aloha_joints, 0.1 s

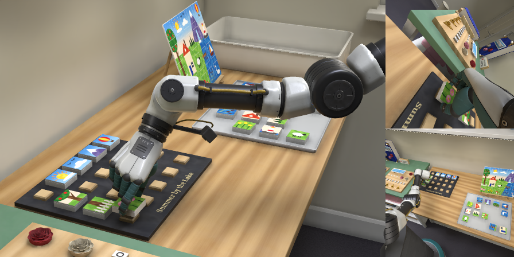R joints 48 -4 45 27 -66 -78, 659 -108 51, 26 -10 -96, 35 94 0, 30, tips 15 16 124, 15 77 125, 6 45 63, -10 43 56, -22 42 51. Torso joints 399. Base. Camera 534 912 686, 0 -91 -42, -100 -2 3
[0.840, -0.077, 0.790, 0.478, -1.156, -1.361, 0.31, 0.015, 0.016, 0.124, 0.015, 0.077, 0.125, 0.006, 0.045, 0.063, -0.010, 0.043, 0.056, -0.022, 0.042, 0.051, 0.399, 0.000, 0.000, 0.000]

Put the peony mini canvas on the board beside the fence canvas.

[0.843, -0.077, 0.772, 0.483, -1.142, -1.369, 0.15, 0.016, 0.026, 0.123, 0.016, 0.068, 0.124, 0.006, 0.044, 0.063, -0.011, 0.043, 0.056, -0.022, 0.042, 0.051, 0.399, 0.000, 0.000, -0.001]
